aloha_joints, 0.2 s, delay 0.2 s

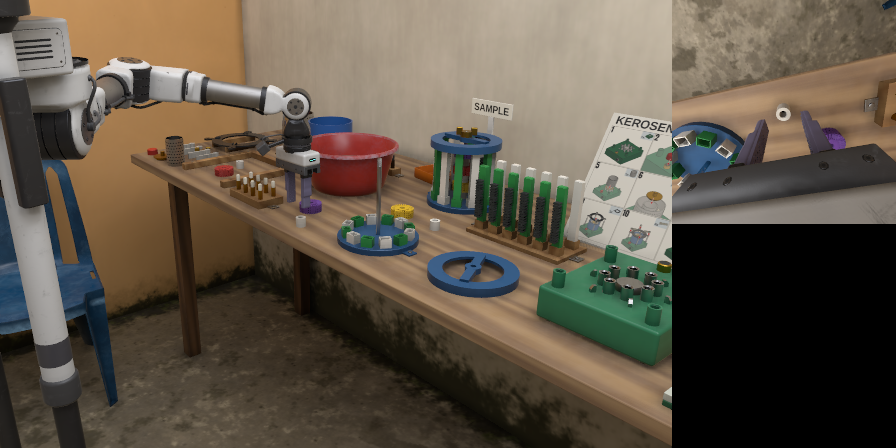R joints -45 94 99 93 85 81 140, 782 -10 66, -1 -1 -100, 13 99 -1, 46. Torso joints 645. Base. Camera -231 -1063 558, 69 63 -35, 68 -74 0
[-0.786, 1.644, 1.732, 1.625, 1.489, 1.406, 2.452, 0.42, 0.645, 0.000, 0.000, 0.000]

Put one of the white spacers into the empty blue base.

[-0.768, 1.594, 1.784, 1.602, 1.540, 1.356, 2.449, 0.42, 0.645, 0.000, 0.000, 0.000]
